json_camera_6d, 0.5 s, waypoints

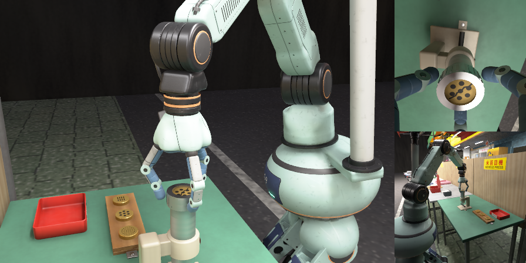R -25 109 614, -1 95 31, 100 3 -9, 62, tips 0 -39 146, 34 20 146, -34 20 146. Base. Camera 498, 1 -95 -30
{"arm": {"position": [-0.025, 0.109, 0.614], "rotation": [0.096, -0.306, 0.947, 0.995, 0.034, -0.089], "gripper": 0.062, "thumb": [0.000, -0.039, 0.146], "index": [0.034, 0.020, 0.146], "middle": [-0.034, 0.020, 0.146]}, "base": [0.000, 0.000, 0.000]}

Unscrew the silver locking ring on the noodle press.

{"arm": {"position": [-0.025, 0.109, 0.615], "rotation": [0.931, -0.109, 0.350, 0.366, 0.290, -0.884], "gripper": 0.063, "thumb": [0.000, -0.040, 0.146], "index": [0.034, 0.020, 0.146], "middle": [-0.033, 0.020, 0.146]}, "base": [0.000, 0.000, 0.000]}
